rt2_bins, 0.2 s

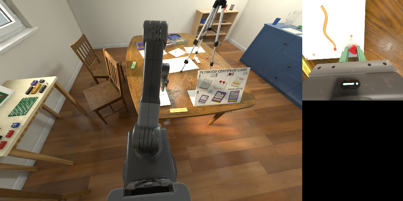R 571 -163 40, 0 0 -100, 100 8 0, 25. Base. Camera -93 -6 725, 61 -5 -79, -8 -100 0

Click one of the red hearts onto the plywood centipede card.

0 128 128 129 128 128 128 255 128 128 128
